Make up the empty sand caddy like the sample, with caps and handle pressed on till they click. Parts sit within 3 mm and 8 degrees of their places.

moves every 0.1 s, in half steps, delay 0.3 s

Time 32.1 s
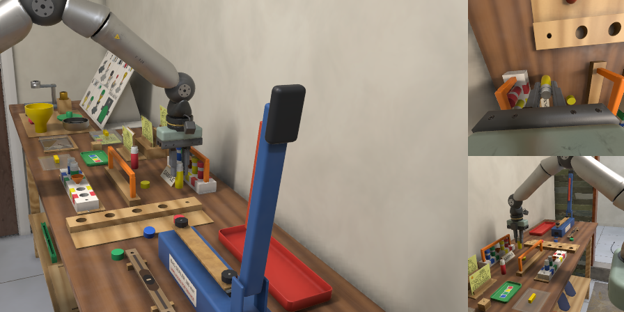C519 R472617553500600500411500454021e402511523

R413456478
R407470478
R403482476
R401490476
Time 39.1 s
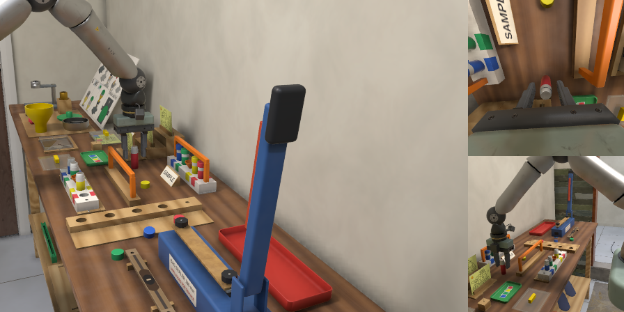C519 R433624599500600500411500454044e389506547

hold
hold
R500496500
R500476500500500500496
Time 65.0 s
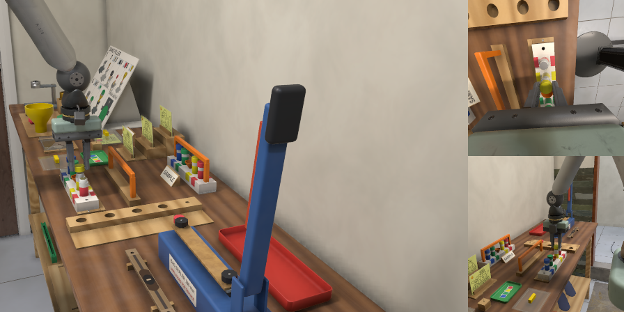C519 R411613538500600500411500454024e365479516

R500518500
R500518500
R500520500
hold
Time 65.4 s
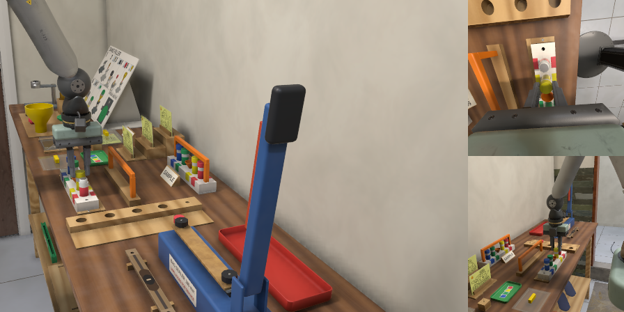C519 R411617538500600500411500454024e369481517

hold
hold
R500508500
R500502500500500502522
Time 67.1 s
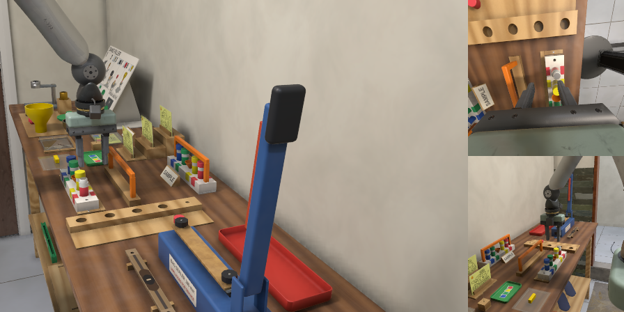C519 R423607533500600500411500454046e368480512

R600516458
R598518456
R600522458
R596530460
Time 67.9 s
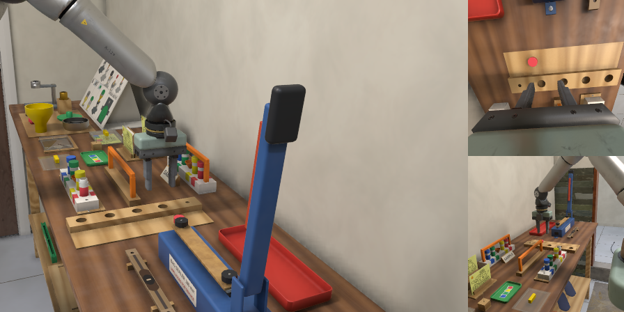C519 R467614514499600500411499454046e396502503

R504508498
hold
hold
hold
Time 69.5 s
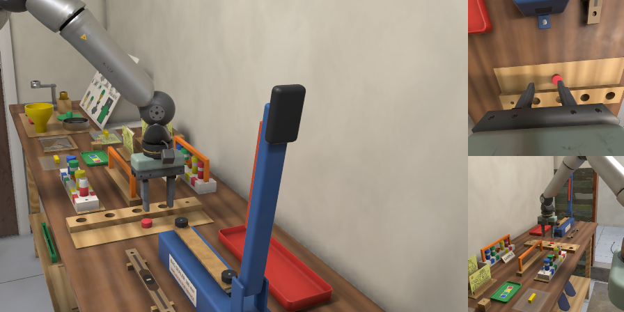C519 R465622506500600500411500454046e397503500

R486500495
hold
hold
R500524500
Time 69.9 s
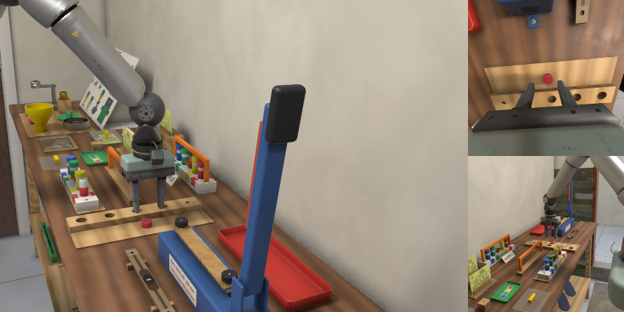C519 R459622504500600500411500454046e394500499

R500548498
R500548498
R500534500
R498518502
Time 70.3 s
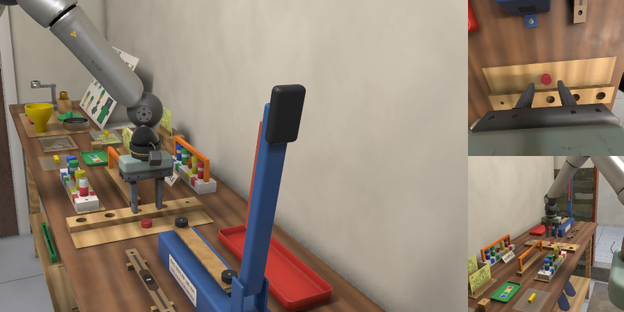C519 R459624504500600500411500454046e395501498

R500506500
hold
R500500500500500500460
R500500500500500500460
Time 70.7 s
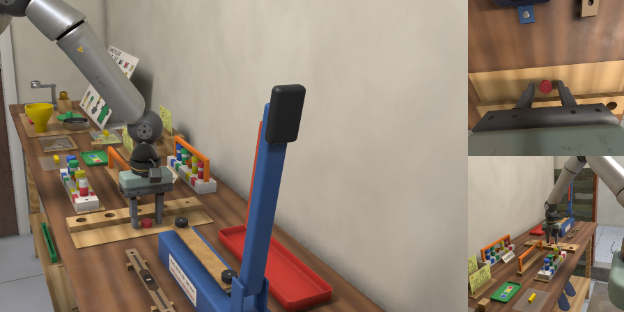C519 R459632504500600500411500454046e398505498

R500500500500500500471
hold
R500496500
R498478502
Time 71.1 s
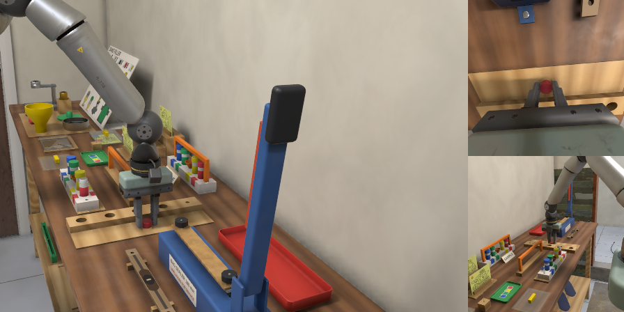C519 R459632504500600500411500454025e398506498

R494458504
R479442513
R461438522
R440446533
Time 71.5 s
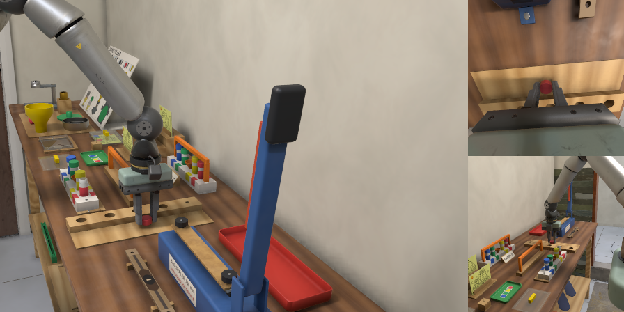C519 R458628504500600500411500454025e397504498

R428458543
R422470547
R420478549
R420482549
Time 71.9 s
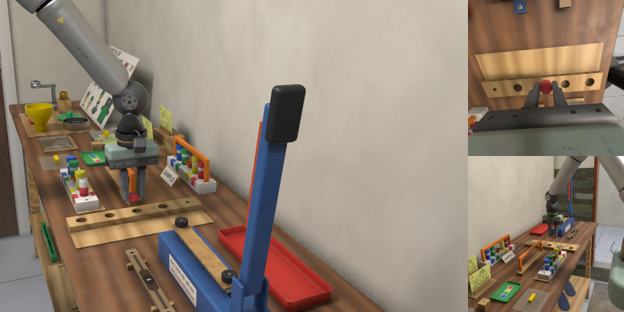C519 R448616509501600500411500454025e387494501

R418486548
R422490547
R428494543
R447504532
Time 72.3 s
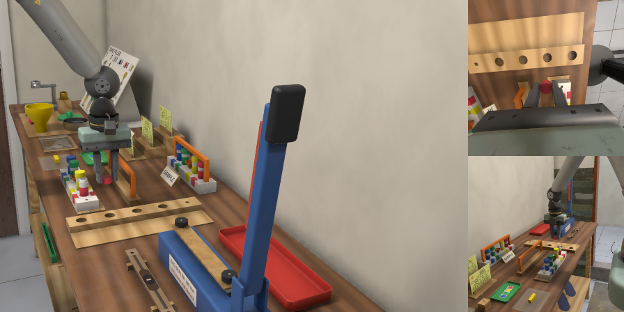C519 R431611520501600500411501454025e375484506

R467512521
R484510509
hold
hold
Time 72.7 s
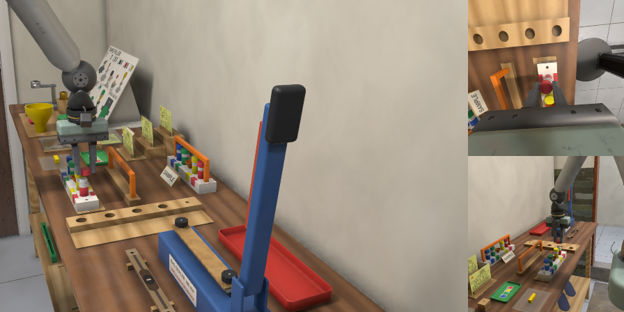C519 R417611528501600500411500454025e366479511

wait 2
R502504500
R502510500
R500514500
R500518498
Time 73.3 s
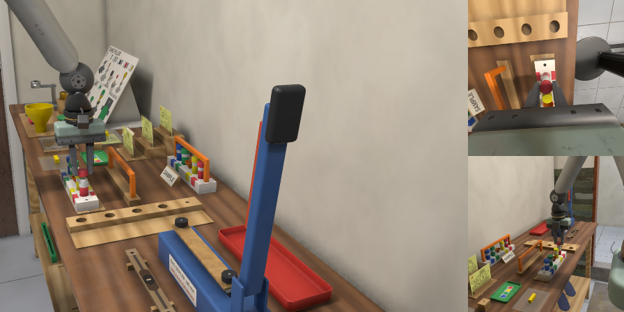C519 R415612529500600500411500454025e366479511

R500520498
R500520500
R500518500
R500518500
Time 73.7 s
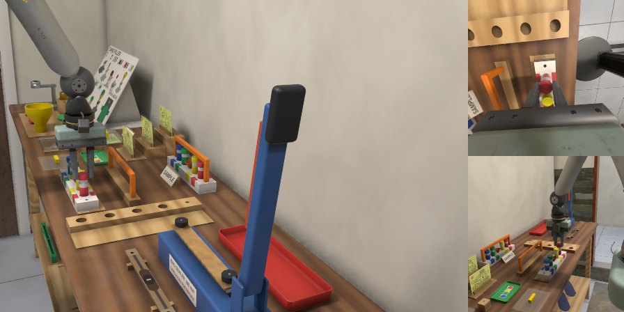C519 R416615529500600500411500454025e369481512

hold
R498518500
hold
hold
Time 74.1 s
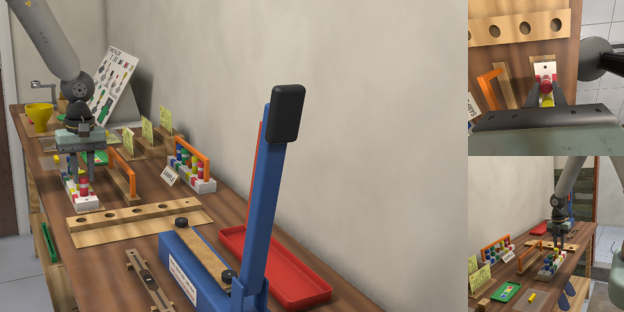C519 R416617529500600500411500454025e371482512

R500508500
R500502500500500502516
R498500500
hold
hold
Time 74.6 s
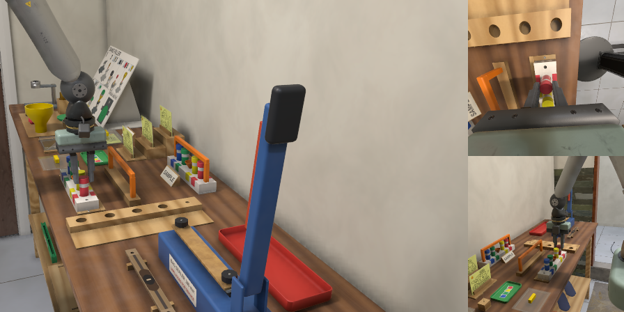C519 R416617529500600500411500454025e371482512

R502496500
R502480500
R504464504
R515460519
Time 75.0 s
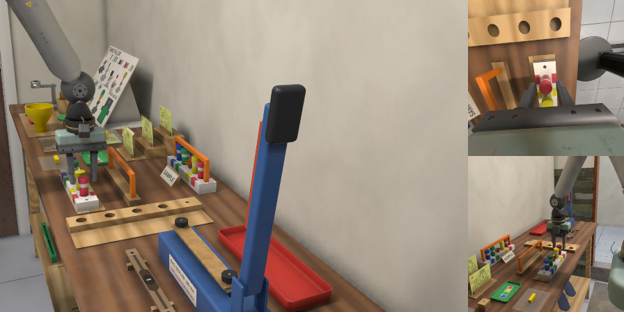C519 R415617529500600500411500454041e371482512

R530466537
R544478556
R553490568
R557498573
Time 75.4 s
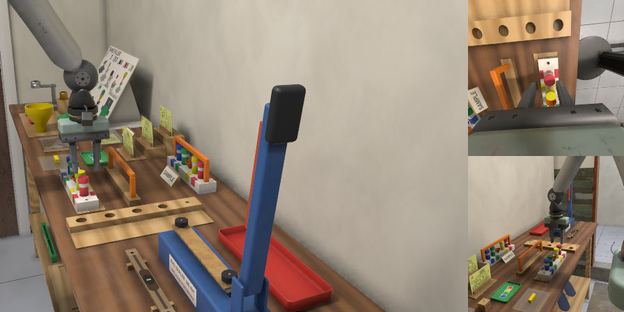C519 R418610532500600500411500454041e367480512

R553500568
R542500554
R530502537
R515502519
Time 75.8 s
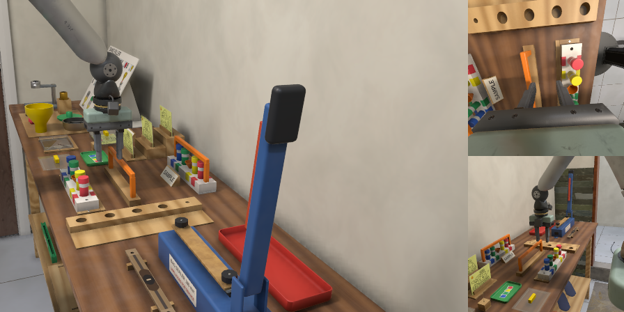C519 R429608547499600500411499454041e373483517

R504500506
hold
R500500500
R500502502
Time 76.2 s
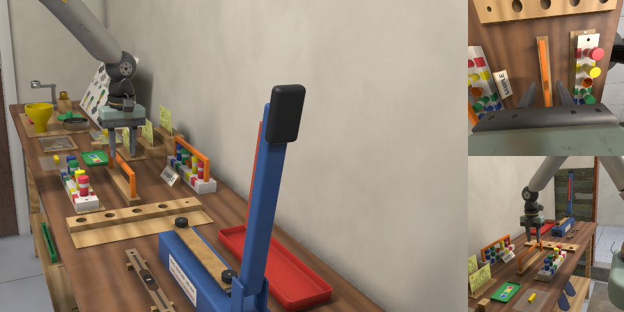C519 R435608554499600500411499454041e378487521

R491510516
R485520529
R485526531
R487530523
R491528514
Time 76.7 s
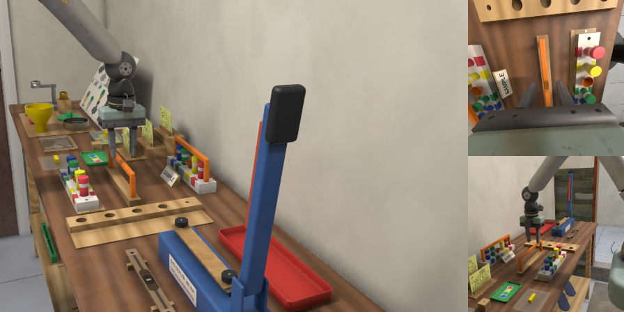C519 R434608555500600500411500454041e378487521

R498524504
R500514500
R500506500
hold
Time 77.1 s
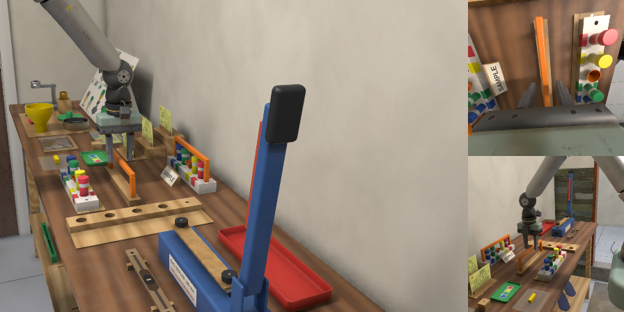C519 R431615560500600500411500453041e381490525

R500500500500500498460
hold
hold
hold
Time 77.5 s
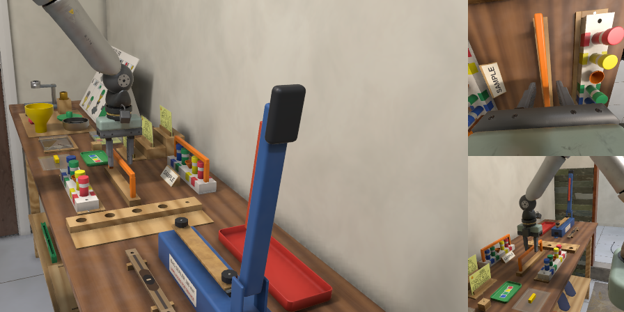C519 R431617560500600500411500454041e382491526

R500496500
R500478500
R498460498
R482454489
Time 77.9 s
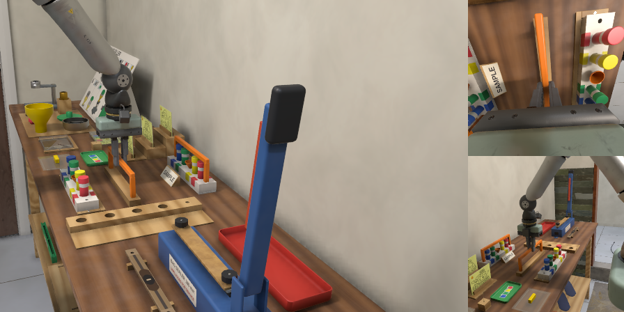C519 R431616560500600500411500454011e381490526

R461460478
R439470467
R424482461
R420494458500500502500
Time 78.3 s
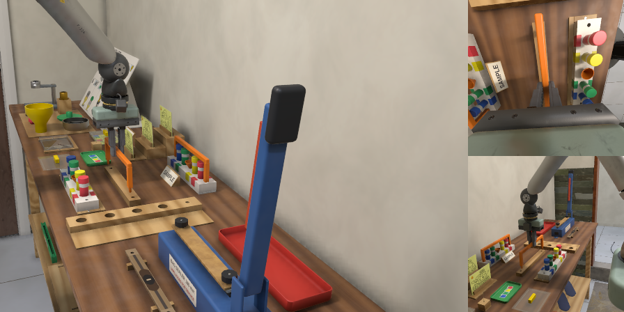C519 R429608559501600500411501454011e376487524

R426502459
R445510470
R467516483
R486514493
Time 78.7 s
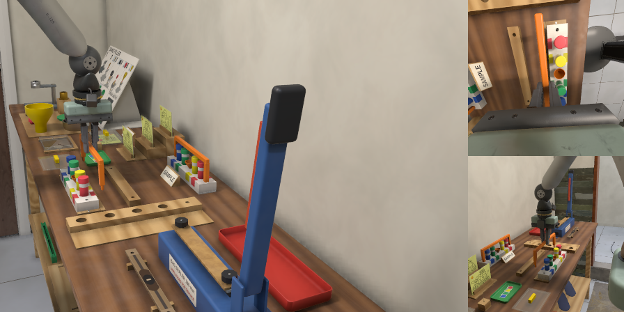C519 R413605550500600500411500454011e364479519

hold
hold
hold
hold
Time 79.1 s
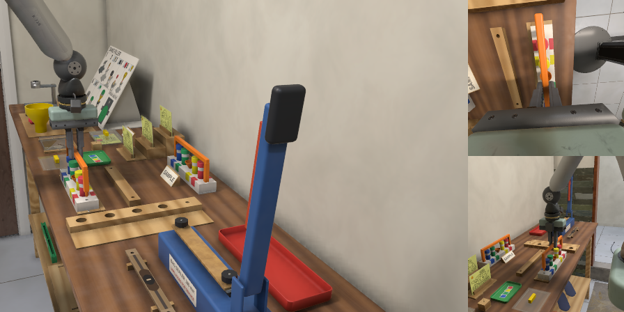C519 R406608547500600500411500454011e360477517

R500504500
R500510502
R500514502
R500516500
R500520498
R500522500
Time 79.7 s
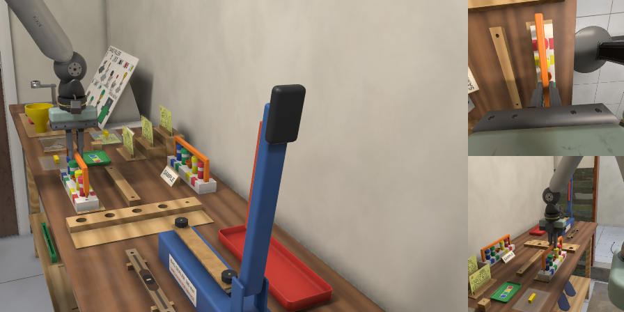C519 R406609547500600500411500454011e361477518

R500522500
R500520500
R500524500
R500526500
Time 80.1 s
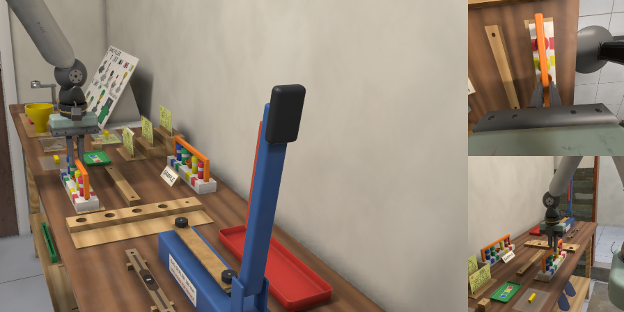C519 R406613547500600500411500454011e364479519

R500526500
hold
hold
hold
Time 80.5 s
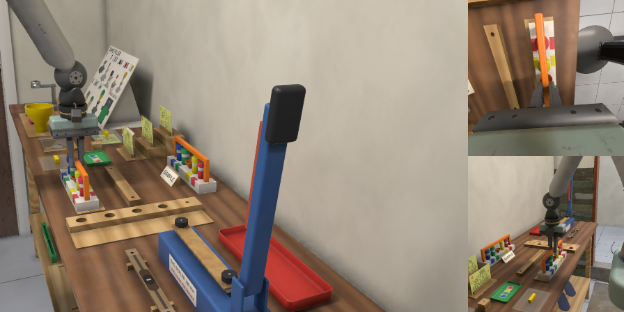C519 R406614547500600500411500454011e365479519

R500514500
R500502500500500500539
R500500500
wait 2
R500494500500500500540
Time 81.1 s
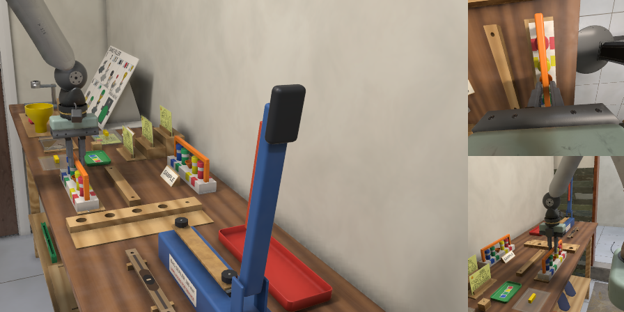C519 R406614547500600500411500454031e365479519

R500472500
R500448500
R500426498
R500416500
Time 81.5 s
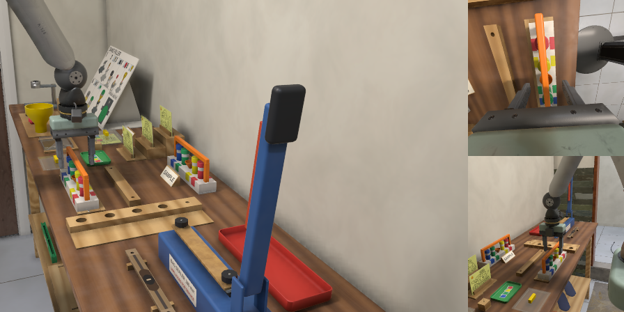C519 R406613547500600500411500454080e364479519

R500426500
R500448500
R500474500
hold
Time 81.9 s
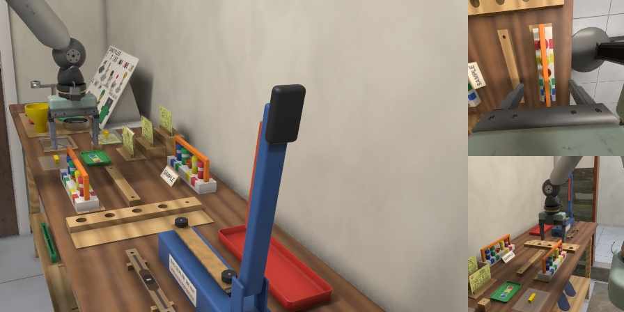C519 R406598547500600500411500454090e352474515

hold
hold
hold
hold
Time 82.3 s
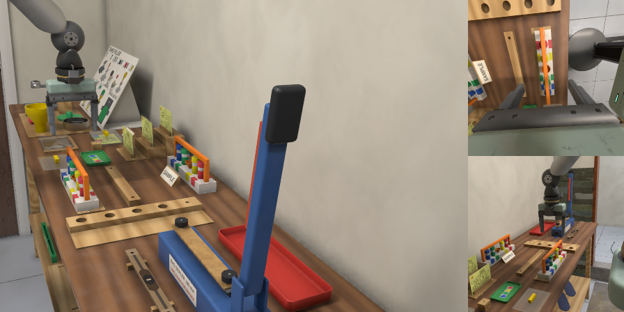C519 R406591547500600500411500454090e346472514

hold
hold
hold
hold
